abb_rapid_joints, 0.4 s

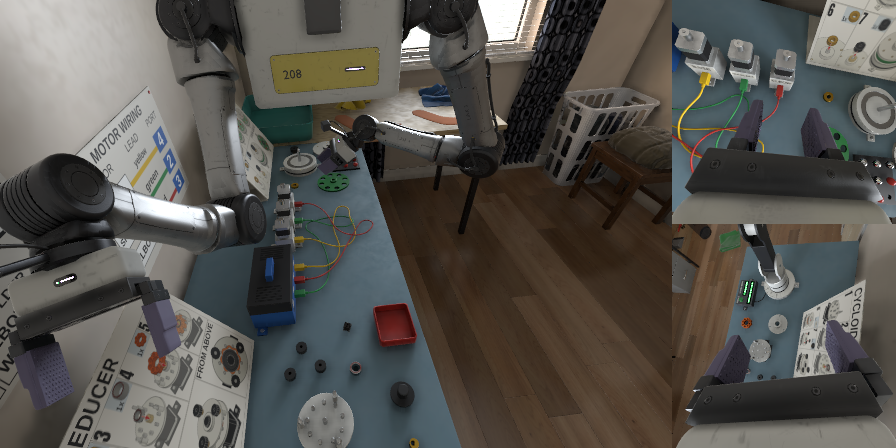R joints 30 -5 15 112 16 -99 158, 591 -252 1187, 70 28 -66, 30 -95 -9, 94. L joints 3 29 -128 124 -46 -54 -140, -141 -14 953, 0 -79 -61, -100 0 1, 49. Torso joints 525. Base. Camera 758 -35 1480, -75 4 -66, 10 99 -5
T_ROB_R: MoveAbsJ [30.0,-4.9,15.3,112.4,15.6,-99.2,157.7], vmax, fine, tool0;
T_ROB_R: g_MoveTo 94.0;
T_ROB_L: MoveAbsJ [2.8,29.3,-127.9,123.9,-45.6,-54.4,-140.4], vmax, fine, tool0;
T_ROB_L: g_MoveTo 49.3;
Set_torso [524.7];
Set_base [0.0,0.0,0.0];

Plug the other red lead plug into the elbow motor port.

T_ROB_L: MoveAbsJ [2.7,31.2,-129.0,127.1,-46.7,-55.7,-141.8], vmax, fine, tool0;
T_ROB_L: g_MoveTo 59.9;
Set_base [-0.1,0.0,0.0];
